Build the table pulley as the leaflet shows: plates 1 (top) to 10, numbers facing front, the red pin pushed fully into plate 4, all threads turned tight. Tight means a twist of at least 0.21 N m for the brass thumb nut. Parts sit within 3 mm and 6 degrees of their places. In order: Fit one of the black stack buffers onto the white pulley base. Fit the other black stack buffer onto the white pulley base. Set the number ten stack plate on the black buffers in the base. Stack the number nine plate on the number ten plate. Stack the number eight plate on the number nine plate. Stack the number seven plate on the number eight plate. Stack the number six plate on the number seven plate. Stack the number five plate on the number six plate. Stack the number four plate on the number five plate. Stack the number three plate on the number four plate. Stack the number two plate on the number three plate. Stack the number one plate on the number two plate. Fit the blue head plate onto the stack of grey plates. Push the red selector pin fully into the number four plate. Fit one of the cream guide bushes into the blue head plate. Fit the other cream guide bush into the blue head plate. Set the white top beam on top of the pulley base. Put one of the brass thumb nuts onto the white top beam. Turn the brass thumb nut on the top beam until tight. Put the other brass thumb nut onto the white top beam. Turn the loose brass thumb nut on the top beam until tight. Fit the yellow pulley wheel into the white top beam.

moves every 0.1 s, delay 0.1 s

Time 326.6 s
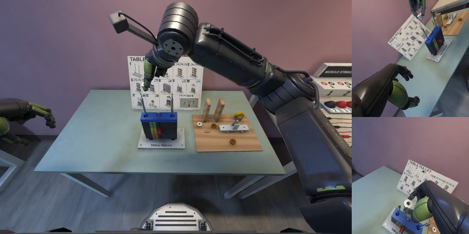C548 R476564343463593494486501599010t516529624i516563625m507545563r490543556l478542551e569551315 L403576305500600500457500410053t515487625i524420625m506419625r490460566l479460559e370561221 E500549

R501499499501500500500
hold
hold
hold
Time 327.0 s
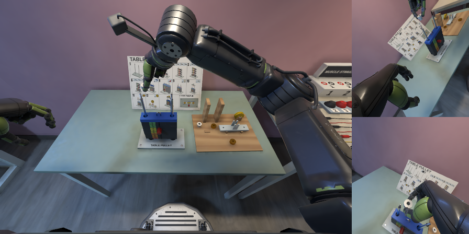C548 R476564343463593495486500599010t516529624i516563625m507545563r490543556l478542551e568551315 L402576305500600500457500410053t515487625i524420625m506419625r490460566l479460559e370561221 E500549

hold
R502499499
R503499499
hold
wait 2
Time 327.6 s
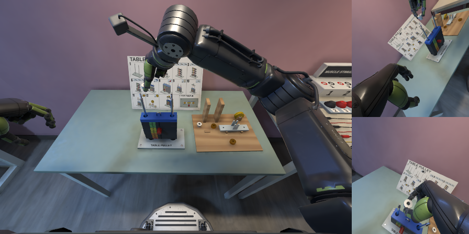C548 R477564343463593495486500599010t516529624i516563625m507545563r490543556l478542551e569551315 L402576305500600500457500410053t515487625i524420625m506419625r490460566l479460559e370561221 E500549

R495500499
R490502498
R487504498500500499500
R488508499
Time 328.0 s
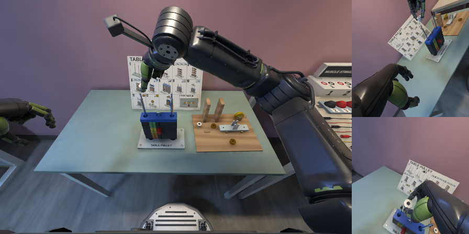C548 R474565342463593495486500599010t516529624i516563625m507545563r490543556l478542551e567551315 L402576305500600500457500410053t515487625i524420625m506419625r490460566l479460559e370561221 E500549

R493512499
R499515499e501506500
R502513499
R502510499
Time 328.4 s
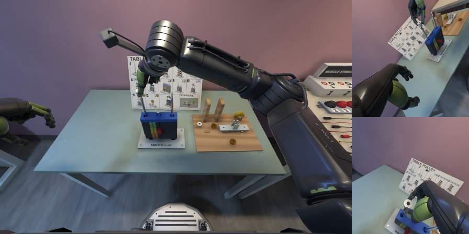C548 R471571342464593495486500599010t516529624i516563625m507545563r490543556l478542551e565553315 L403576305500600500457500410053t515487625i524420625m506419625r490460566l479460559e370561221 E500549

hold
R501501499
hold
hold
R501500500501500500500
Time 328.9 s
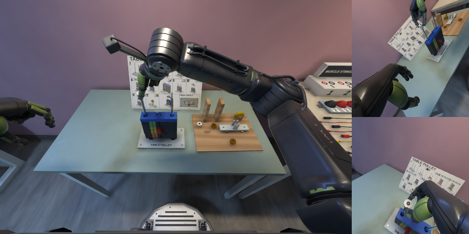C548 R471572342464593495486500599010t516529624i516563625m507545563r490543556l478542551e565554315 L402576305500600500457500410053t515487625i524420625m506419625r490460566l479460559e370561221 E500549

R500501500
R500502500
R501502500
R501502499
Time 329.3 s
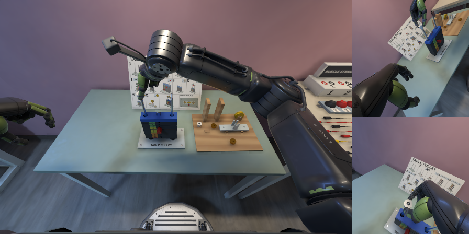C548 R471573343464593496486499599010t516529624i516563625m507545563r490543556l478542551e565555315 L402576305500600500457500410053t515487625i524420625m506419625r490460566l479460559e370561221 E500549

R501502499
R501501499
R501500499
hold
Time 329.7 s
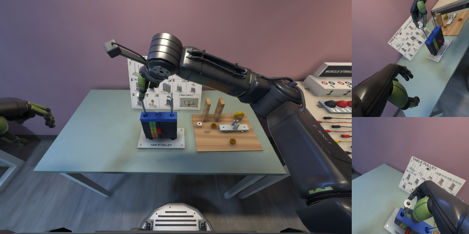C548 R471574343464593496486499599010t516529624i516563625m507545563r490543556l478542551e565556315 L402576305500600500457500410053t515487625i524420625m506419625r490460566l479460559e370561221 E500549

hold
R501506499t501512497i502487496
R501515499t501515496i502484495
R501526500499500501500t501516495i502483494
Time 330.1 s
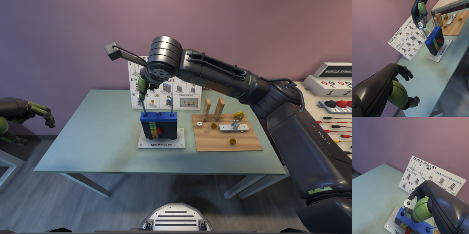C548 R471576343464593496486499599010t516529624i516563625m507545563r490543556l478542551e565556315 L402576305500600500457500410053t515487625i524420625m506419625r490460566l479460559e370561221 E500549

R502534500497500501500t501517495i502483494
R502535500495500501500
R501530499495500501500
R501523499496500501500e501510498
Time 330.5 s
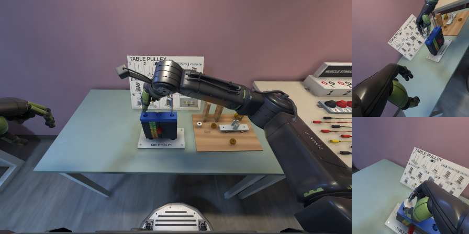C548 R471592342463592490486505599010t515529624i515562625m507545563r490543556l478542551e567567314 L402576305500600500457500410053t515487625i524420625m506419625r490460566l479460559e370561221 E500549

R501515499
R501507498
R501504498
hold
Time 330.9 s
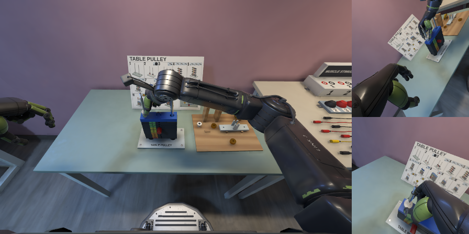C548 R471596342462592489486506599010t515529624i515562625m507545563r490543556l478542551e568568313 L402576305500600500457500410053t515487625i524420625m506419625r490460566l479460559e370561221 E500549

R501503499499500500500
hold
hold
R501499499
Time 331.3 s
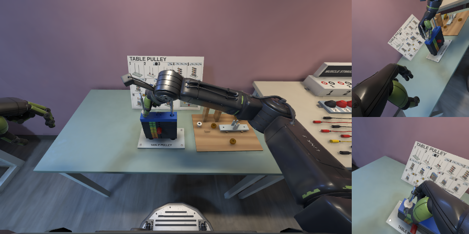C548 R470596343461592489486506599010t515529624i515562625m507545563r490543556l478542551e568569313 L402576305500600500457500410053t515487625i524420625m506419625r490460566l479460559e370561221 E500549

R501496499
R501496498499500500500
R501497498498500500500
R501499498
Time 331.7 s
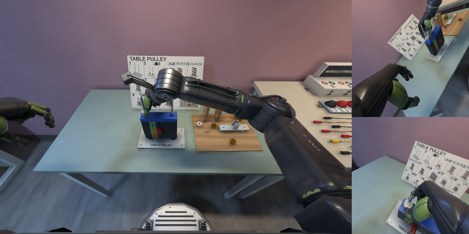C548 R471595342462591487486508599010t514529624i515563625m507545563r490543556l478542551e568568313 L402576305500600500457500410053t515487625i524420625m506419625r490460566l479460559e370561221 E500549

R501501498
R501502498
R501503498
hold
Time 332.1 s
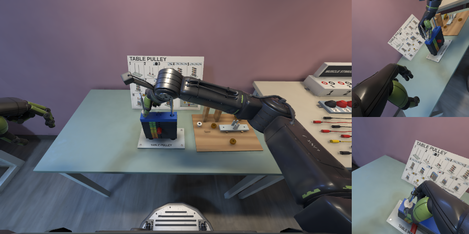C548 R471596342462591487486508599010t514529624i515562625m507545563r490543556l478542551e568568313 L402576305500600500457500410053t515487625i524420625m506419625r490460566l479460559e370561221 E500549

hold
R501499498
R501496498
R501496498500500497500
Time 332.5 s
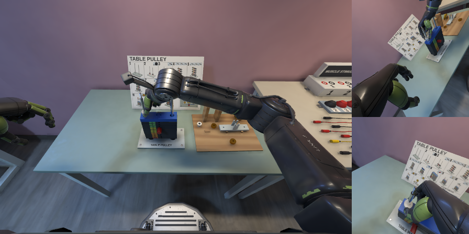C548 R471595342462591487486509599009t514529624i515563625m507545563r490543556l478542551e568568313 L402576305500600500457500410053t515487625i524420625m506419625r490460566l479460559e370561221 E500549

R501496498500500495500
R501498498500499496500
R502501498t504516495
R502503498
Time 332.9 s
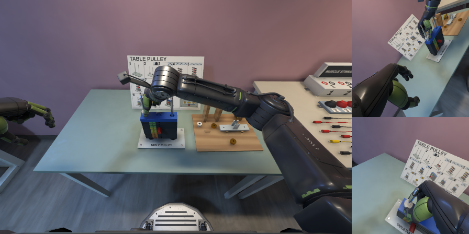C548 R471595342466593487486509599009t515529624i515563625m507545563r490543556l478542551e566567314 L403576305500600500457500410053t515487625i524420625m506419625r490460566l479460559e370561221 E500549

R502504498
hold
Rt501516495
hold
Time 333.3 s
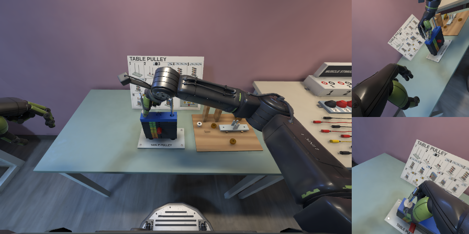C548 R471596342466593487486509599009t516529624i515563625m507545563r490543556l478542551e566567314 L402576305500600500457500410053t515487625i524420625m506419625r490460566l479460559e370561221 E500549

hold
R501499498
R501496498500500500500
R501496498501501505500
R502497498502501510500
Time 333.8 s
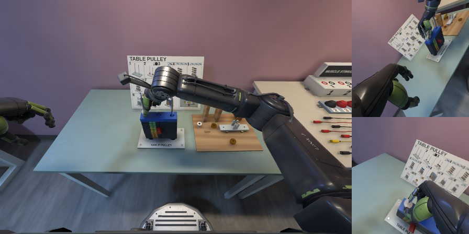C548 R471595342465593487486508599009t515529624i515563625m507545563r490543556l478542551e567568313 L403576305500600500457500410053t515487625i524420625m506419625r490460566l479460559e370561221 E500549

R502500498502500508500
R501502499
R500503499
R500503499
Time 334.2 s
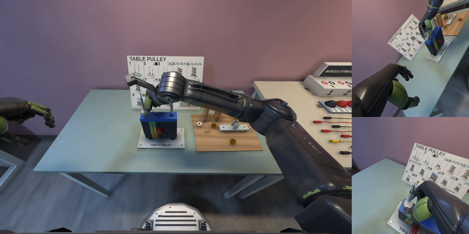C548 R470596342457590489486505599009t515529624i515563625m507545563r490543556l478542551e569571312 L402576305500600500457500410053t515487625i524420625m506419625r490460566l479460559e369561221 E500549

hold
hold
R501499499
R500496499
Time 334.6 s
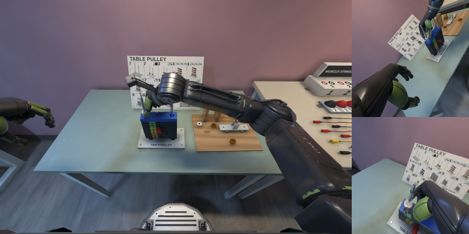C548 R470596343457590490486505599010t515529624i515562625m507545563r490543556l478542551e570571312 L402576305500600500457500410053t515487625i524420625m506419625r490460566l479460559e370561221 E500549

R500496499498500498500
R501497499497500496500
R501499499498500496500
R501501498
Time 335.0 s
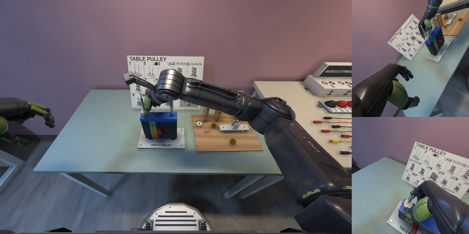C548 R471595342461591487486508599009t515529624i515563625m507545563r490543556l478542551e568569313 L402576305500600500457500410053t515487625i524420625m506419625r490460566l479460559e370561221 E500549

R501503498
R501504498
hold
hold
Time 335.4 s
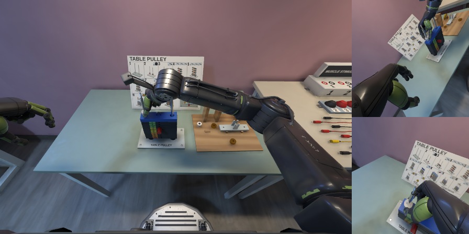C548 R470596342461591487486508599010t515529624i515562625m507545563r490543556l478542551e567569313 L402576305500600500457500410053t515487625i524420625m506419625r490460566l479460559e370561221 E500549

R501499499
R501496499500500499500e498492502
R501496498501500495500e494488503
R502496498502499491500
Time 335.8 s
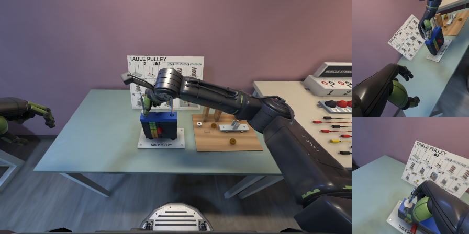C548 R471595342463592487486508599010t515529624i515563625m507545563r490543556l478542551e567567313 L402576305500600500457500410053t515487625i524420625m506419625r490460566l479460559e370561221 E500549

R501499498502499492500
R502501499
R502503499
R502504499
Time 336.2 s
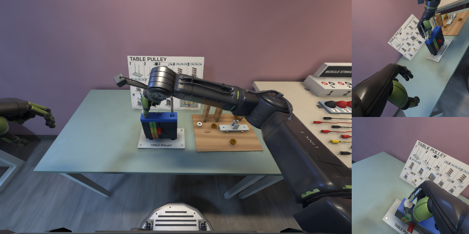C548 R471596342471595489486507599010t516529624i515563625m507545563r490543556l478542551e565565314 L403576305500600500457500410053t515487625i524420625m506419625r490460566l479460559e370561221 E500549

R502503499t500516495i503482494
hold
hold
R502499499
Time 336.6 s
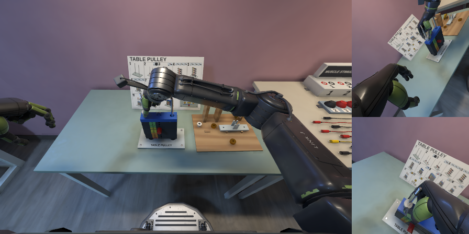C548 R471596343471595489486507599010t516529624i515562625m507545563r490543556l478542551e564565314 L403576305500600500457500410053t515487625i524420625m506419625r490460566l479460559e370561221 E500549

R502496499500500501500
R502497499502501510500
R502499499504501517500
R503501499503500513500
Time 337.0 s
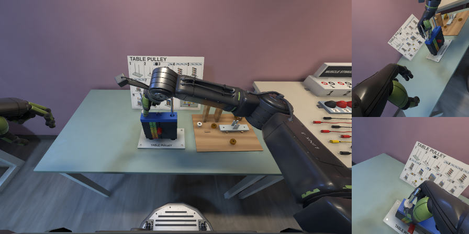C548 R471595342462592491486504599010t514529624i515562625m507545563r490543556l478542551e570570313 L403576305500600500457500410053t515487625i524420625m506419625r490460566l479460559e370561221 E500549

R501502499502500505500
R500503500
R500504499500500500500
hold
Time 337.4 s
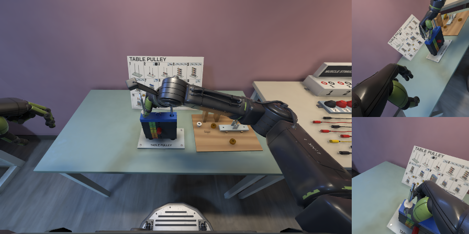C548 R470596343455589494486500599010t514529624i515562625m507545563r490543556l478542551e571572312 L402576305500600500457500410053t515487625i524420625m506419625r490460566l479460559e370561221 E500549

hold
R501499499
R501496499500500498500
R500495500503500489500
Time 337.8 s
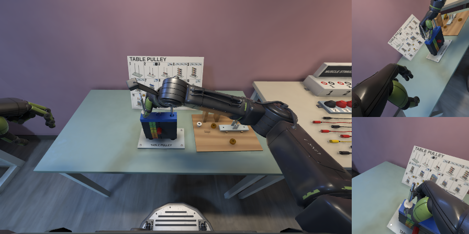C548 R470596343455589494486500599010t514529624i515562625m507545563r490543556l478542551e571572312 L402576305500600500457500410053t515487625i524420625m506419625r490460566l479460559e370561221 E500549

R501496500505500481500
R501498499504500485500
R502501500
R503503500
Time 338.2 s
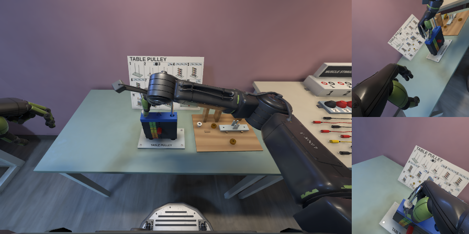C548 R471595343473596499486498599010t515528624i515562625m507545563r490543556l478542551e565565314 L403576305500600500457500410053t515487625i524420625m506419625r490460566l479460559e370561221 E500549

R503504500e501500500
Re500499500
hold
hold
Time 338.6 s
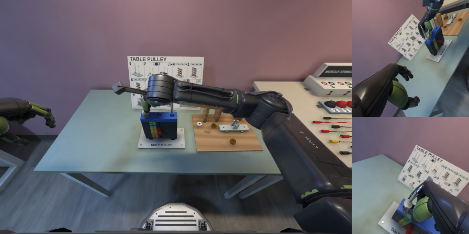C548 R471596343473596499486497599010t516528624i515562625m507545563r490543556l478542551e564565314 L403576305500600500457500410053t515487625i524420625m506419625r490460566l479460559e370561221 E500549

hold
R502499500
R502496500500500501500
R502496500503500509500
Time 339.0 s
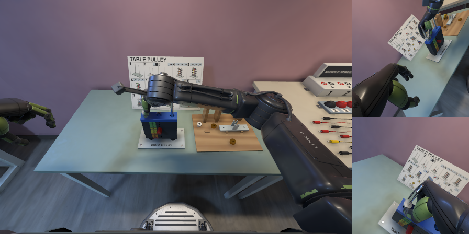C548 R471596343473596499486498599010t516528624i515562625m507545563r490543556l478542551e565565314 L403576305500600500457500410053t515487625i524420625m506419625r490460566l479460559e370561221 E500549

R502498500505500517500
R502501500503500514500
R501502501
R500503501
